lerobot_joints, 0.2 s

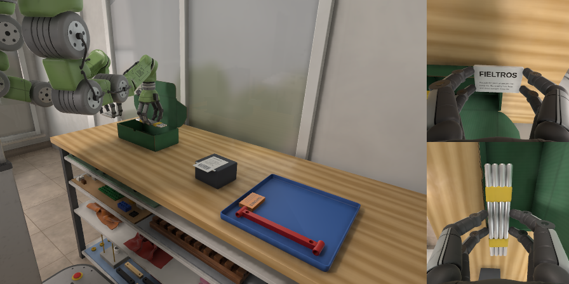R joints -25 14 63 29 50 -135 76, 550 17 136, 0 -1 -100, 100 -2 0, 36, tips 18 -24 147, 18 28 146, -18 27 146, -18 -25 146. L joints 6 -25 82 61 60 -146 -37, 483 234 151, 10 0 -99, 1 100 0, 84, tips 19 51 147, 18 -49 147, -18 -50 147, -18 50 147. Torso joints 739. Base. Camera -272 -942 508, 76 54 -36, 59 -81 3
{"right_j1.pos": -24.8, "right_j2.pos": 14.2, "right_j3.pos": 62.6, "right_j4.pos": 29.3, "right_j5.pos": 49.9, "right_j6.pos": -135.1, "right_j7.pos": 76.1, "right_grip.pos": 29, "right_thumb_x.pos": 18.3, "right_thumb_y.pos": -24.1, "right_thumb_z.pos": 146.5, "right_index_x.pos": 18.4, "right_index_y.pos": 27.8, "right_index_z.pos": 146.4, "right_middle_x.pos": -18.4, "right_middle_y.pos": 27.0, "right_middle_z.pos": 146.3, "right_ring_x.pos": -18.4, "right_ring_y.pos": -25.2, "right_ring_z.pos": 146.2, "left_j1.pos": 5.6, "left_j2.pos": -24.9, "left_j3.pos": 82.0, "left_j4.pos": 60.8, "left_j5.pos": 59.6, "left_j6.pos": -146.2, "left_j7.pos": -37.2, "left_grip.pos": 67, "left_thumb_x.pos": 18.8, "left_thumb_y.pos": 50.8, "left_thumb_z.pos": 146.5, "left_index_x.pos": 18.4, "left_index_y.pos": -49.3, "left_index_z.pos": 146.7, "left_middle_x.pos": -18.4, "left_middle_y.pos": -49.9, "left_middle_z.pos": 146.8, "left_ring_x.pos": -18.4, "left_ring_y.pos": 50.0, "left_ring_z.pos": 146.6, "t1.pos": 738.8, "forward.pos": 0.0, "left.pos": 0.0, "turn_left.pos": 0.0}

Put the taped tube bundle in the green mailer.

{"right_j1.pos": -28.4, "right_j2.pos": 28.2, "right_j3.pos": 49.2, "right_j4.pos": 24.6, "right_j5.pos": 44.1, "right_j6.pos": -126.4, "right_j7.pos": 74.4, "right_grip.pos": 17, "right_thumb_x.pos": 18.2, "right_thumb_y.pos": -14.4, "right_thumb_z.pos": 143.6, "right_index_x.pos": 18.4, "right_index_y.pos": 14.4, "right_index_z.pos": 143.4, "right_middle_x.pos": -18.4, "right_middle_y.pos": 12.6, "right_middle_z.pos": 142.4, "right_ring_x.pos": -18.4, "right_ring_y.pos": -12.4, "right_ring_z.pos": 142.3, "left_j1.pos": 8.3, "left_j2.pos": -21.6, "left_j3.pos": 81.0, "left_j4.pos": 58.0, "left_j5.pos": 60.2, "left_j6.pos": -146.8, "left_j7.pos": -39.5, "left_grip.pos": 55, "left_thumb_x.pos": 18.8, "left_thumb_y.pos": 42.6, "left_thumb_z.pos": 146.6, "left_index_x.pos": 18.4, "left_index_y.pos": -35.9, "left_index_z.pos": 146.6, "left_middle_x.pos": -18.4, "left_middle_y.pos": -36.6, "left_middle_z.pos": 146.7, "left_ring_x.pos": -18.4, "left_ring_y.pos": 35.4, "left_ring_z.pos": 146.5, "t1.pos": 738.9, "forward.pos": 0.0, "left.pos": 0.1, "turn_left.pos": 0.0}
